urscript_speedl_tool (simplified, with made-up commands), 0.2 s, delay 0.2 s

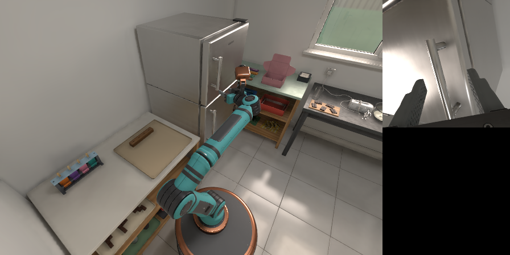R 195 553 923, -42 17 89, -91 -2 -42, 56. Base. Camera 1835, 0 67 74, 100 0 0

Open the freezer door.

speedl(in_tool([-0.004, -0.010, -0.002, 0.00, -0.03, -0.02]), a=5)
rq_move(126)
set_base([0.000, 0.000, 0.00])
